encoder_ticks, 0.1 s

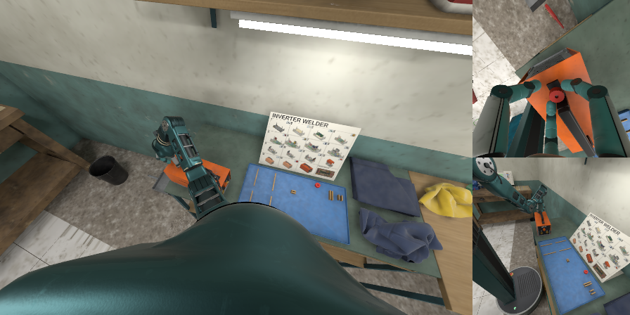R joints -40 38 76 37 -96 120, 431 382 151, 0 0 -100, 35 -94 0, 39, tips 0 -28 152, 24 14 153, -24 14 153. Torso joints 743. Base. Camera 98 14 804, 53 10 -84, 19 -98 0
1592,2478,2910,2474,955,3412,39,0,-28,152,24,14,153,-24,14,153,743,0,0,2048

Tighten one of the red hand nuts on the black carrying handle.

1593,2476,2911,2473,956,3411,38,0,-28,152,23,13,153,-23,13,153,743,0,0,2048
